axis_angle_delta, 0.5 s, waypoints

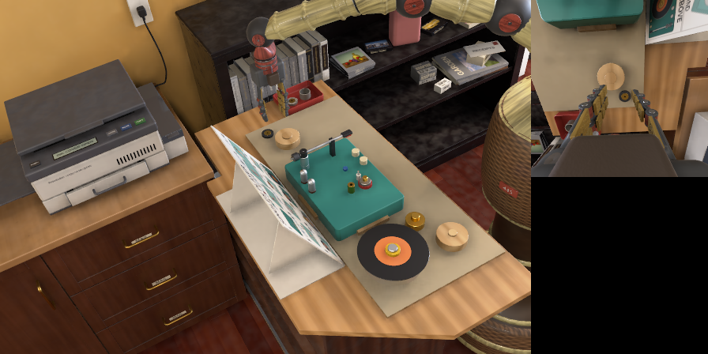R 593 -591 133, 0 1 -100, 99 -16 0, 50. Camera 1277 581 1207, -33 -63 -71, -81 57 -13

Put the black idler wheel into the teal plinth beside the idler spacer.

position: 0.7 -5.2 -7.2; rotation: -0.21 -0.09 0.97 4.9
